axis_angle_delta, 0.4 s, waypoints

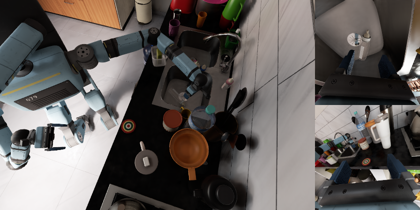R 436 37 1129, 43 90 -7, 87 -44 -22, 94. L 456 784 926, -7 -15 -99, 22 -97 13, 64. Camera 768 356 1871, -33 19 -92, 47 88 1

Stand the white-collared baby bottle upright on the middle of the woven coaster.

right position: 0.0 0.0 0.0
left position: -0.3 -1.1 -7.8; rotation: -0.44 0.83 -0.33 9.9
